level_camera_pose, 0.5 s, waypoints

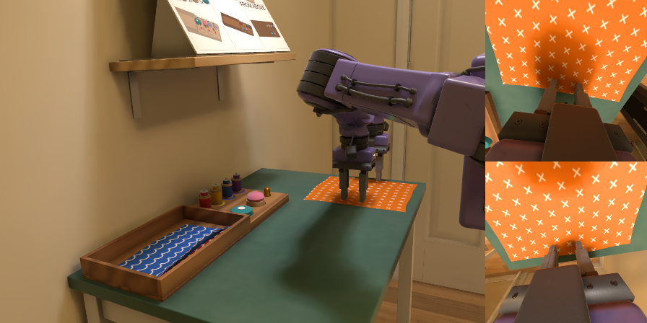R 357 353 1156, 0 100 0, -87 0 49, 36. L 263 352 988, 0 100 0, 87 0 -49, 36. Base. Camera 373, -1 24 97, 100 5 0
R589588539500600500413500549036 L566588497500600500587500451036 B500500500

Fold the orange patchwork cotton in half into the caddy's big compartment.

R589590539500600500413500549036 L566590497
